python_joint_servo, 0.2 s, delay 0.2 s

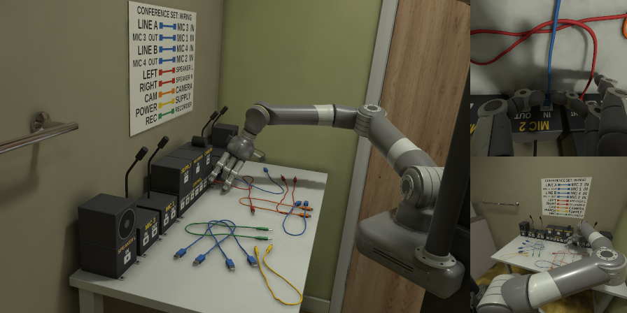R joints 35 74 85 87 -95 74 -96, 736 188 34, 26 30 -92, -61 79 9, 8, tips 0 -18 158, 30 94 177, 0 13 161, -30 94 177. Torso joints 562. Camera -395 1060 574, 74 -60 -30, -61 -79 7
arm.servo_j([0.602, 1.288, 1.487, 1.520, -1.662, 1.291, -1.667])
arm.gripper.move(0.008)
arm.move_thumb(0.000, -0.018, 0.158)
arm.move_index(0.030, 0.094, 0.177)
arm.move_middle(0.000, 0.013, 0.161)
arm.move_ring(-0.030, 0.094, 0.177)
torso.move(0.562)

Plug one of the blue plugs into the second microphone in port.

arm.servo_j([0.593, 1.289, 1.484, 1.508, -1.661, 1.291, -1.671])
arm.gripper.move(0.000)
arm.move_thumb(0.000, 0.001, 0.145)
arm.move_index(0.030, 0.095, 0.176)
arm.move_middle(0.000, -0.017, 0.139)
arm.move_ring(-0.030, 0.096, 0.176)
